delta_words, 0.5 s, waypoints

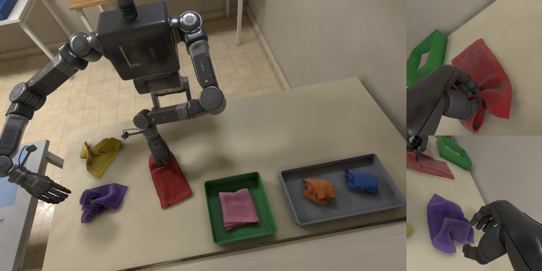R -665 783 212, 23 97 -11, 87 -26 -41, 39, tips 15 20 124, 21 74 125, 4 74 125, -12 75 121, -28 77 109. L -287 870 374, 1 100 -2, -43 3 90, 1, tips 17 -44 121, 22 -61 126, 4 -60 125, -13 -52 122, -27 -55 109. Base. Camera 910, -9 87 49, 99 10 0

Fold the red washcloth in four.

R right 0 open 1t500500500i500501500m500501500r500500500l500500500 L right 2 up 18 near 5 tipaway 1 tipleft 1 close 1t502477489i498521492m500511496r500501500l500501500 B500500500
